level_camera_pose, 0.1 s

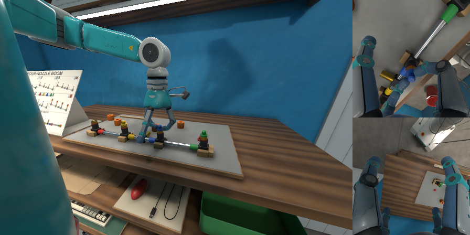R 264 -126 124, 0 100 0, -68 0 73, 126, tips 0 -73 123, 72 0 123, 0 72 123, -72 0 123. L -54 159 346, 0 100 0, 89 0 -46, 15, tips 0 15 111, 79 0 120, 0 -13 111, -87 0 116. Base. Head 47 19. Camera 234, 0 33 95, 100 0 0
R566469281500600500432500573126t500500500i500500500m500500500r500500500 L486540336500600500589500454015t500500500i500500500m500500500r500500500 B500500500 E500500

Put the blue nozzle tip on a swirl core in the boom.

Lt500501500m500499500
